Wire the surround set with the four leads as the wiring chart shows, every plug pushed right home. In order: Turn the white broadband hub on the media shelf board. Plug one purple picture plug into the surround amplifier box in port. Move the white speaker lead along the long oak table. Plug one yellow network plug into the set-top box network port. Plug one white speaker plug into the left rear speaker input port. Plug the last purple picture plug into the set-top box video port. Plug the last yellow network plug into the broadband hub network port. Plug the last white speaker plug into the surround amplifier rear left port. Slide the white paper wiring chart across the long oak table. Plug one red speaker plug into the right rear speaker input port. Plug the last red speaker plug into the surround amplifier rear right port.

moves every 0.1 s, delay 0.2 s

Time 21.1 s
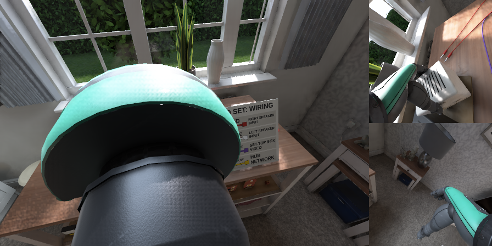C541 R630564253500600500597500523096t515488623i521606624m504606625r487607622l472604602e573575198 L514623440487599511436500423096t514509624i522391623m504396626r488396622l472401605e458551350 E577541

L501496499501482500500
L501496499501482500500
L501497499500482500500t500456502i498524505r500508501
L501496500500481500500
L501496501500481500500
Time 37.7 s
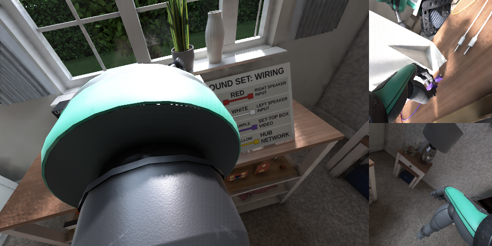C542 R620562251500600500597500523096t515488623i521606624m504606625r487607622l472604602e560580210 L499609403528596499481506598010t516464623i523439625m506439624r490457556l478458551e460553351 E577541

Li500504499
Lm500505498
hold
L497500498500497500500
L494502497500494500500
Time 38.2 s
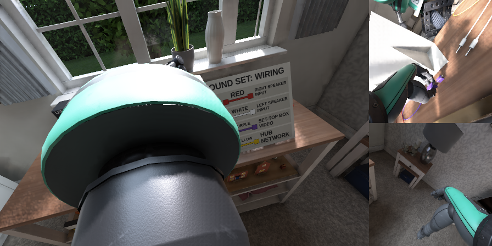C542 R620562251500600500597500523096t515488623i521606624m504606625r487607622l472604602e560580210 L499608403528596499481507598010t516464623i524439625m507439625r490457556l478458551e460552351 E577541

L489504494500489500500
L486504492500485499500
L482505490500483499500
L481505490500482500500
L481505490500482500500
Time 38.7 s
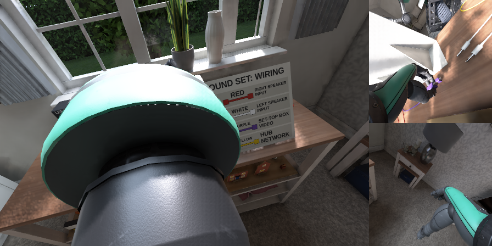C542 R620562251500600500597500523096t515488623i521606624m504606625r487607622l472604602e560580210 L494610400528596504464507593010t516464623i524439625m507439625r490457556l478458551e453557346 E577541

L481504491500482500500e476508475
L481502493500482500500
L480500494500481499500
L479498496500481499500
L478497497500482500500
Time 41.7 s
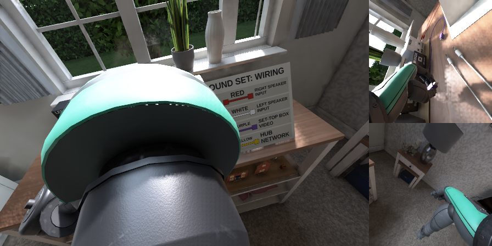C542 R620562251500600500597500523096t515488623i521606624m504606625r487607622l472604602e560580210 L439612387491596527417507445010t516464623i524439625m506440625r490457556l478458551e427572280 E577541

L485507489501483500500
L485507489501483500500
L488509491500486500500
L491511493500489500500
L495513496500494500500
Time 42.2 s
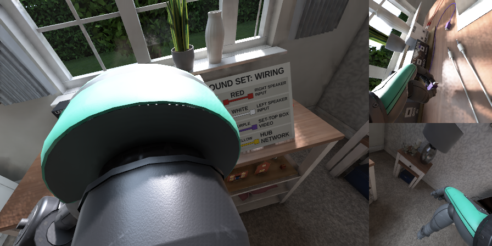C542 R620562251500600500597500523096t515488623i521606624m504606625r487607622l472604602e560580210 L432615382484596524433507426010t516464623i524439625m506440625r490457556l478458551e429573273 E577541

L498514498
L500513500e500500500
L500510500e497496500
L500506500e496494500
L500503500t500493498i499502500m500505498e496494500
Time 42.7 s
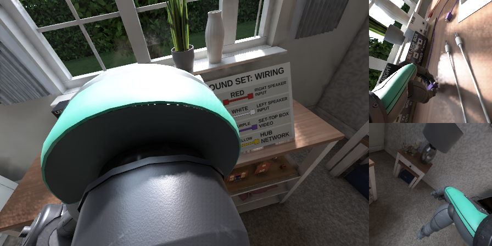C542 R620562251500600500597500523096t515488623i521606624m504606625r487607622l472604602e560580210 L431622381483596522438507422010t516464623i524439625m506440625r490457556l478458551e430574270 E577541

L500500500t500497499i500501500m500502499e495493500
L500497500t500501500i500500499m500499500e494491500
L500490500t500501500i500499500e490484500
L499484501499500500500t500501500i500498500m500498500e487479501
L498481502497500497500t500502500i500497500m500498500e488482507
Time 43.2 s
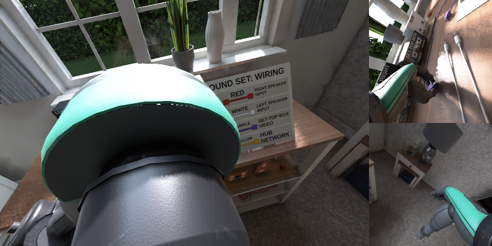C542 R620562251500600500597500523096t515488623i521606624m504606625r487607622l472604602e560580210 L431621381482596522438507422012t516466624i524438625m506438625r490457556l478458551e427569270 E577541

L496480504495500494500i500499500m500498500
R500499500 L493482506491500490500e493494519
L491486507488500488500i500501500e496501527
L490488508487500487500t500502500i500499500m500499500r500502504l500502504e498504532
L490489509487500486500t499503500l500501503e500505534
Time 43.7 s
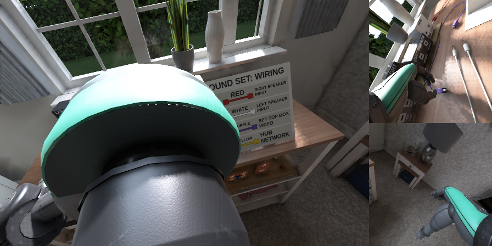C542 R620562251500600500597500523096t515488623i521606624m504606625r487607622l472604602e560580210 L429613382493599512439505421016t516468624i524436625m506436625r490457556l478458551e423563275 E577541

L490489509487501486500r500502507l501502505e501503536
L491489508487501487500r500500504l500500503e502501538
L491489508488500487500t500501500r500500504l500500503e503499538
L491490508488500488500l500500502e505497537
L493493506491500491500r500500502e504496530
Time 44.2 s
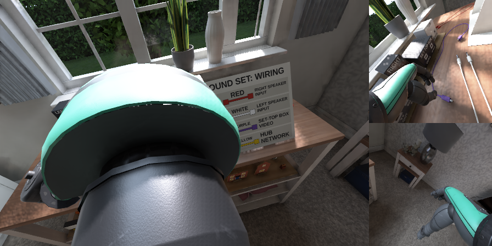C542 R620562251500600500597500523096t515488623i521606624m504606625r487607622l472604602e560580210 L424607386517598489439502421020t515471624i524435625m506435625r490459563l478460556e423565293 E577541

L496495504494501494500r500500502l501500501
L498497501497500497500l501500501
hold
Ll500501501
hold
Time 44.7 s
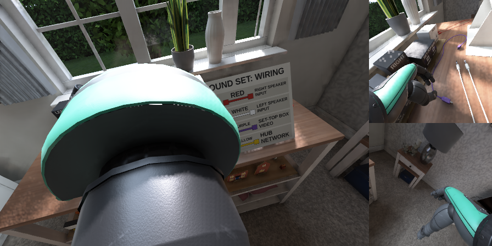C542 R620562251500600500597500523096t515488623i521606624m504606625r487607622l472604602e560580210 L422604387530593477439500421021t515471624i524435625m506435625r490459566l479460559e424563306 E577541

L501500500
L506500499500501500500
L514500496500503500500
L526499493500505500500
L537499490500507500500
L545500488500508500500
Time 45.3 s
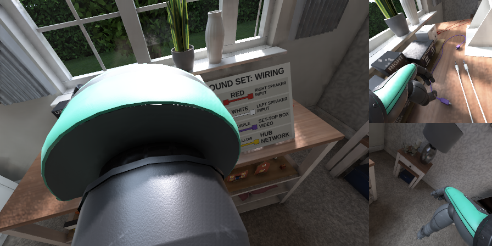C542 R620562251500600500597500523096t515488623i521606624m504606625r487607622l472604602e560580210 L426604386529593476436500423021t515471624i524435625m506435625r490459566l479461559e425565303 E577541

L548500488500508500500
L549500487500508499500
L548500487499508499500
L548500487499508499500
L549499489500509499500
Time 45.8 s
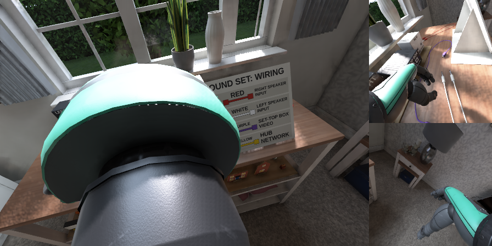C542 R620562251500600500597500523096t515488623i521606624m504606625r487607622l472604602e560580210 L448604380525593473427500432021t515471624i524435625m506435625r490459566l479461559e426570298 E577541

L548496494500509499500
L546492501500508500500
L545488510500508500500
L544484517500508499500
L543482521499509499500
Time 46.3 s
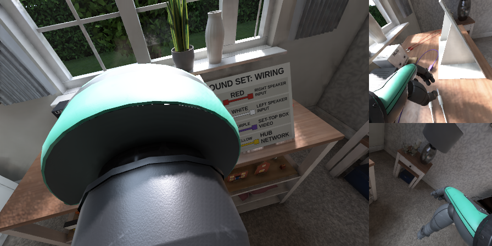C542 R620562251500600500597500523096t515488623i521606624m504606625r487607622l472604602e560580210 L473602376520593469417500444021t515471624i524435625m506435625r490459566l479461559e429574299 E577541

L542482522500509499500
L541482523500508500500
L540481525500508500500
L538480527500508500500e520482542
L536480528501508499500e523480541
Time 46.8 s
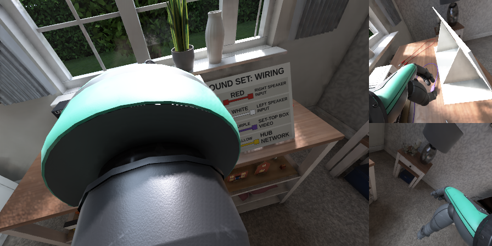C542 R620562251500600500597500523096t515488623i521606624m504606625r487607622l472604602e560580210 L495593387516593466409500458021t515471624i524435625m506435625r490459566l479461559e436571321 E577541

L534481528501507500500e526479538
L532482526501507500500e528478535
L525486520501506500500
L516491513
L507495506500501499500
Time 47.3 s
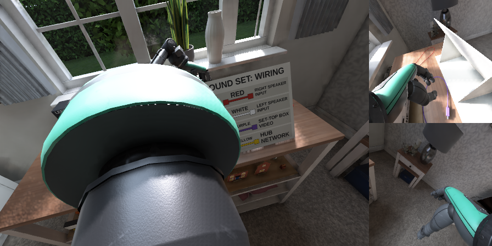C542 R620562251500600500597500523096t515488623i521606624m504606625r487607622l472604602e560580210 L515582402510593464404499473021t515471624i524435625m506435625r490459566l479461559e451558345 E577541

L502498502
hold
L500500500501500500500
hold
B493500508
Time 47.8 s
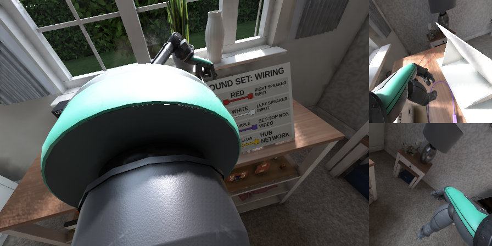C542 R620562251500600500597500523096t515488623i521606624m504606625r487607622l472604602e560580210 L518580405510593464403500475021t515471624i524435625m506435625r490459566l479461559e453556347 E577541

B481499525
B468497542
B458496555
B453495562
B453495562
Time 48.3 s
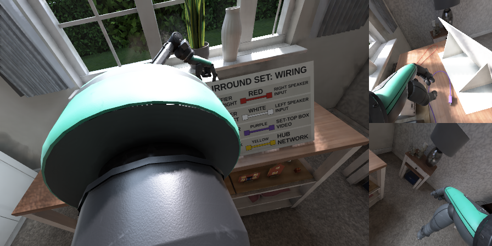C542 R620563251499600500597501523096t515488623i521606624m504606625r487607622l472604602e560580208 L518581405509593464403500475021t515471624i524435625m506435625r490459566l479461559e457556348 E577541

B459496555
B469497542
L503500500 B482498525
B490501513
B487505519
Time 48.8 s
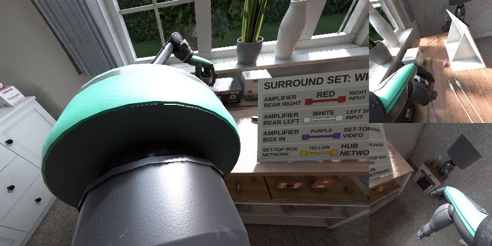C542 R620562251500600500597500523096t515488623i521606624m504606625r487607622l472604602e562581210 L518580405510593464403501475021t515471624i524435625m506435625r490459566l479461559e457556347 E577541

B475509535
B463513550
B456515559
B455515561
B460514556
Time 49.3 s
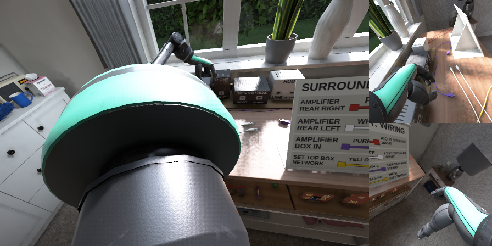C542 R620562251499600500597501523096t515488623i521606624m504606625r487607622l472604602e561580208 L518581405509593464403500475021t515471624i524435625m506435625r490459566l479461559e458556347 E577541

B469511545
L505499498500500501500 B480507528
hold
hold
hold
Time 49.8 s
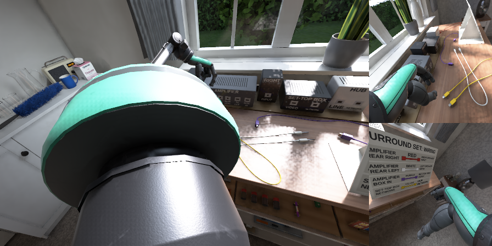C542 R620562251500600500597500523096t515488623i521606624m504606625r487607622l472604602e561580210 L518581405510593464403501475021t515471624i524435625m506435625r490459566l479461559e455556346 E577541

hold
hold
hold
E486500
E459498
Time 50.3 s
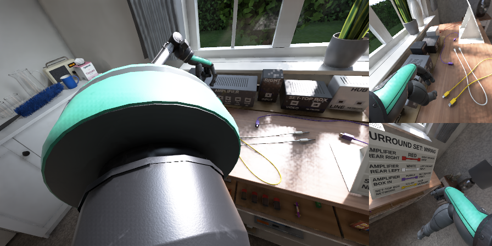C542 R620562251500600500597500523096t515488623i521606624m504606625r487607622l472604602e560580210 L518581405509593464403500475021t515471624i524435625m506435625r490459566l479461559e454556347 E577541

E429496
E411495
E416495
E441497
hold
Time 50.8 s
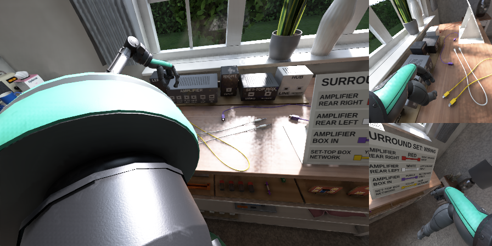C544 R608562288500600500585500553096t515488623i521606624m504606625r487607622l472604602e564580229 L462580400521593469417500445021t515471624i524435625m506435625r490459566l479461559e419556324 E558540

hold
hold
hold
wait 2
L506502501500502500500
L514504503500504500500
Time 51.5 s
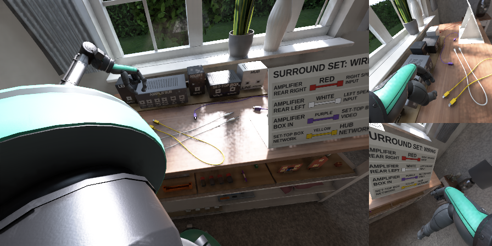C544 R602561299500600500578500562096t515488623i521606624m504606625r487607622l472604602e565580236 L444580394524593471423500436021t515471624i524435625m506435625r490459566l479461559e410556314 E552540

L526507506500507500500
L535510509500511500500
L542513511500513500500
L545514511500513500500
L545515508501513500500
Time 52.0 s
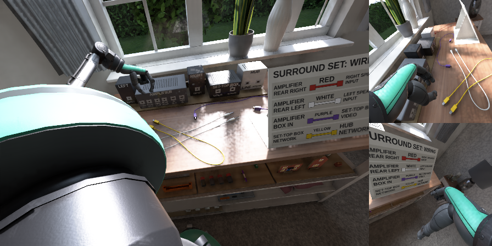C544 R602561299500600500578500562096t515488623i521606624m504606625r487607622l472604602e565580236 L454583397521593469417500444021t515471624i524435625m506435625r490459566l479461559e413553320 E552540

L545515504501514499500e517474522
L543515500501513499500
L540515497501512500500
L537514497500512500500e531447524
L537512499500511500500
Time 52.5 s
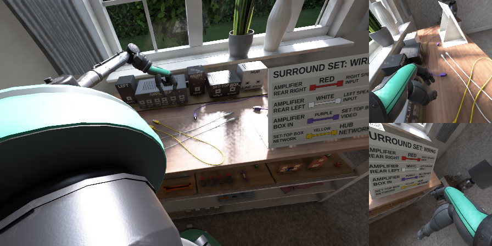C544 R602561299500600500578500562096t515488623i521606624m504606625r487607622l472604602e565580236 L477591400512593464406500467021t515471624i524435625m506435625r490459566l479461559e422541333 E552540

L538509504501511500500
L538503508501511499500
L532498509500510499500
L522497507500507499500
L514496504500504499500
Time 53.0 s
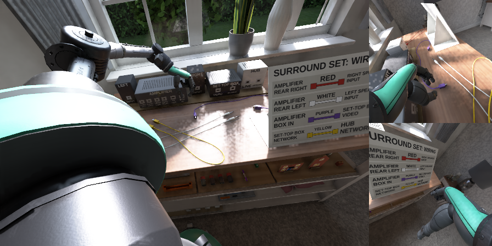C545 R601561299500600500578500562096t515488623i521606624m504606625r487607622l472604602e564579236 L495595400504593463401499488021t515471624i524435625m506435625r490459566l479461559e444523344 E552540

hold
hold
L500499500
hold
hold
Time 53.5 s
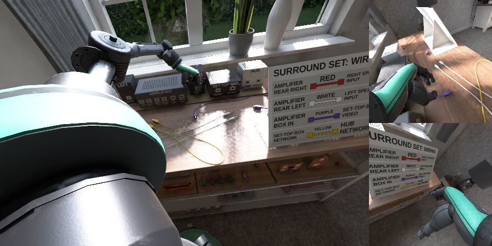C545 R601561299500600500578500562096t515488623i521606624m504606625r487607622l472604602e565579236 L502593402502593463400500495021t515471624i524435625m506435625r490459566l479461559e453527347 E552540

hold
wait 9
L498499500501500501500
L494496502
L488492504501499501500
L483488505502498501500
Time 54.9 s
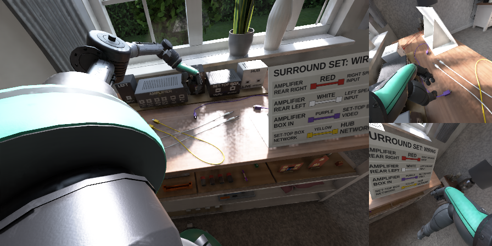C545 R601561299500600500578500562096t515488623i521606624m504606625r487607622l472604602e565579236 L501593403501593463400500495021t515471624i524435625m506435625r490459566l479461559e452527347 E552540

L478486505502497501500
L473485505502497502500
L470485504502497502500
L467486503501496502500
L465489501501496502500e477499491
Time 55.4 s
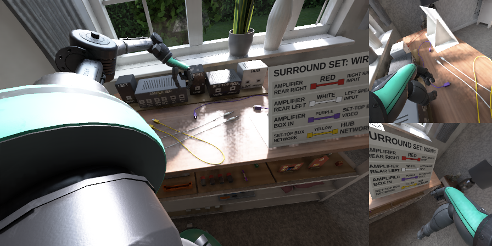C545 R601561299500600500578500562096t515488623i521606624m504606625r487607622l472604602e565579236 L490587405501594467400498490021t515471624i524435625m506435625r490459566l479461559e446525345 E552540

L464492499500496502500e476501490
L466495496500496501500e476505490
L468502493499495501500
L474506492498496501500
L480511490497497500500e485518491
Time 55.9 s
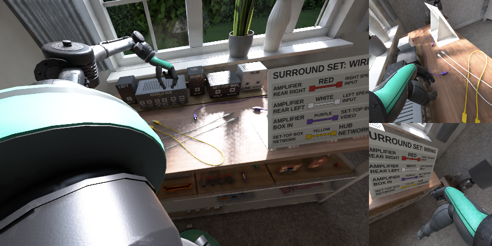C544 R602562299500600500578500562096t515488623i521606624m504606625r487607622l472604602e565580236 L471585405502595468402495481021t515471624i524435625m506435625r490459566l479461559e431529339 E552540

L488514489497499499500e488521491
L496517488497500499500e492519493
L505517489497501499500e497528494
L513516489497502498500e502533496
L524519488497503498500e508537499
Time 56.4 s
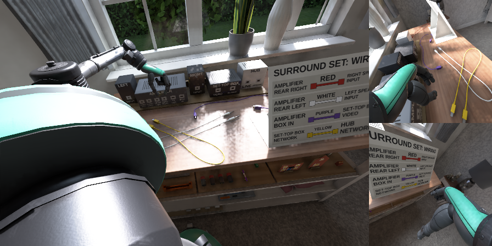C545 R601561299500600500578500562096t515488623i521606624m504606625r487607622l472604602e564579236 L465590399503593463402495479021t515471624i524435625m506435625r490459566l479461559e424537334 E552540

L532517490498504498500e512533500
L533510493499504498500e514525502
L533506494500505498500e516521503
L533503494501505498500e516518504
L531500495501505499500e516515503
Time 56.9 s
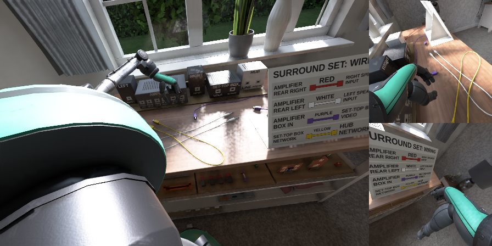C545 R602562299500600500578500562096t515488623i521606624m504606625r487607622l472604602e564580236 L479598395504591460401497486021t515471624i524435625m506435625r490459566l479461559e428552334 E552540

L529498496501504499500e516512503
L526497497502503499500e514509503
L521497498502503499500e511507502
L515498498e509505502
L509498499500501499500
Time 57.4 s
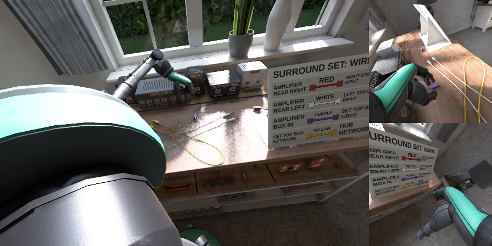C544 R602562299500600500578500562096t515488623i521606624m504606625r487607622l472604602e564580236 L494598393502592462400499494021t515471624i524435625m506435625r490459566l479461559e437559336 E552540

hold
hold
hold
hold
hold
L501503502
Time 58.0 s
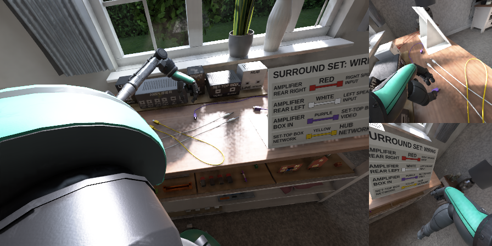C544 R602562299500600500578500562096t515488623i521606624m504606625r487607622l472604602e564580236 L497597393502593462400500495021t515471624i524435625m506435625r490459566l479461559e440560337 E552540

L503508503501501500500
L506516506
L508521509500501500500
L509524510500501501500
L509523510501502501500
L507518507
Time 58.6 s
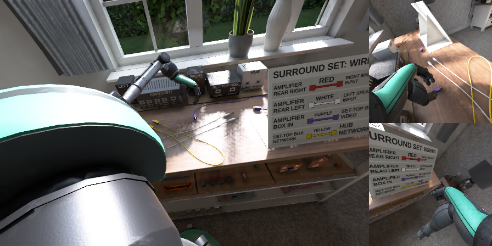C544 R602562299500600500578500562096t515488623i521606624m504606625r487607622l472604602e564580236 L500604395502593462400500496021t515471624i524435625m506435625r490459566l479461559e445562338 E552540

L505512505
hold
hold
hold
hold
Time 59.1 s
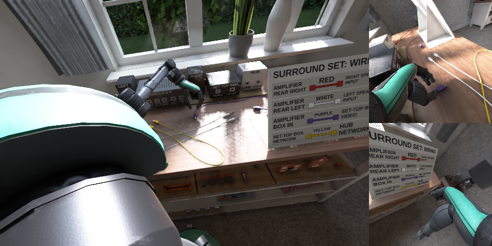C544 R602562299500600500578500562096t515488623i521606624m504606625r487607622l472604602e564580236 L503612399500593463400500498021t515471624i524435625m506435625r490459566l479461559e455562340 E552540

hold
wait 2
L500503496500500499500
L500507492500500497500
L499511488500500496500
L499513487500500495500
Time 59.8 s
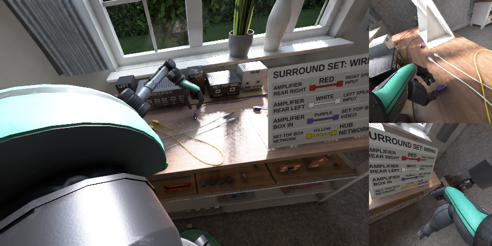C544 R602562299500600500578500562096t515488623i521606624m504606625r487607622l472604602e564580236 L503612398501593463400500498021t515471624i524435625m506435625r490459566l479461559e454563340 E552540

L499514489
L500513494500500498500
L501511497
L501510499
L500509500
